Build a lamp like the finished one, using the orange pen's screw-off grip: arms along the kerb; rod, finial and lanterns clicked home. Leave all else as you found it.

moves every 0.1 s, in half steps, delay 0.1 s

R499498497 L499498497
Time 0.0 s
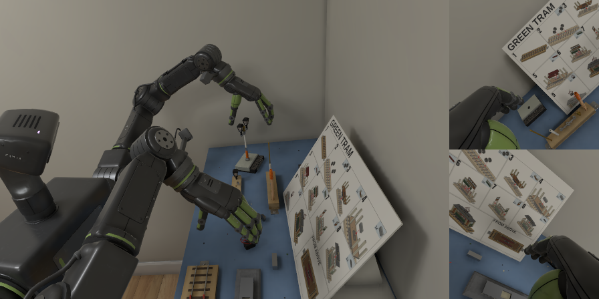C530 R482607367501600500597499476096t515488623i521606624m504606625r487607622l472604602e440577300 L502595464501600500403501523096t515512623i521394624m504394625r487393622l472396602e418580501

R499496497 L499494497
R498488499e501490503 L498488499e500492500
R496478499e501478503 L498478499e499482502
R496468499e502468501 L498468499e499472502
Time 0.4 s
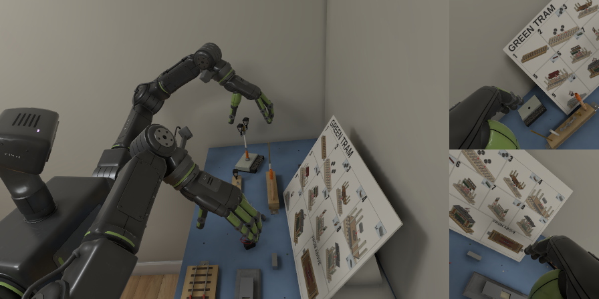C530 R482605367500600500597499476096t515488623i521606624m504606625r487607622l472604602e440576300 L503593464501600500403501523096t515512623i521394624m504394625r487393622l472396602e419579500

R499462497e501462503 L497460497e499464502
R499452497e499456502 L497452497e500458500
R499444497e499452504 L499444497e501452496
R498450499e499456504 L498450499e501456498
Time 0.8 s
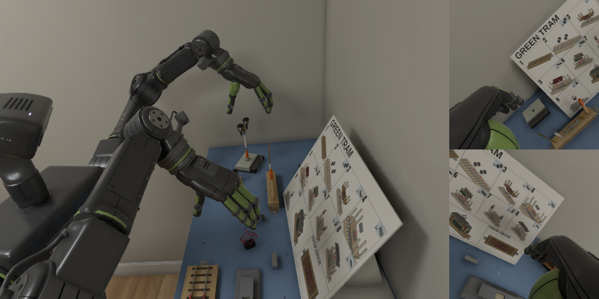C530 R482596367501600500597499476096t515488623i521606624m504606625r487607622l472604602e440568300 L502584464501600500403501523096t515512623i521394624m504394625r487393622l472396602e418571500

R498460499e501460503 L498458499e500462500
R498460499e501460503 L498458499e499462502
R499458497e501460503 L499456497e500460500
R497460497e502462501 L497460497e499464502
